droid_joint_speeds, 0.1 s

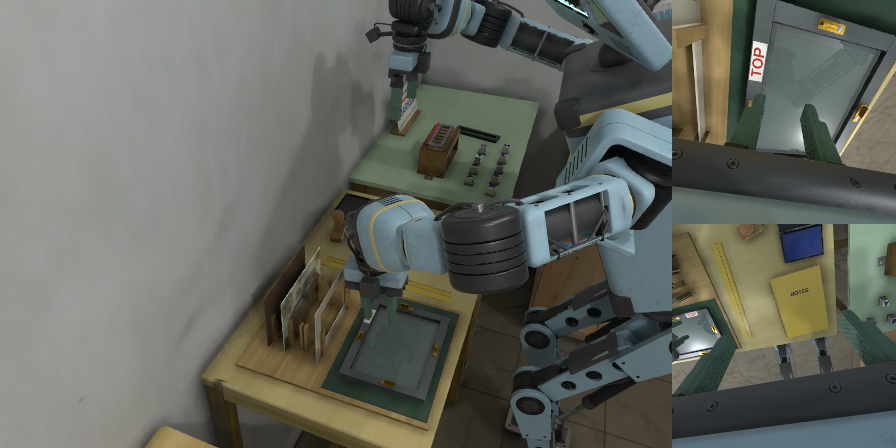R joints 129 8 -76 78 -81 108 -107, 502 2 1097, 0 0 -100, 0 -100 0, 110. L joints -47 121 49 110 95 -67 -44, 428 348 811, -14 1 -99, -99 -1 14, 38. Torso joints 400. Base. Camera 228 1082 1588, 30 -75 -59, -93 -37 0

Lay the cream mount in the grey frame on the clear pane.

[0.03, -0.01, 0.01, -0.02, 0.01, 0.02, 0.00, 0.00, 0.47, -0.26, 0.18, 0.28, 0.04, -0.35, 0.06, 0.76, -0.009, 0.000, 0.000, 0.00]
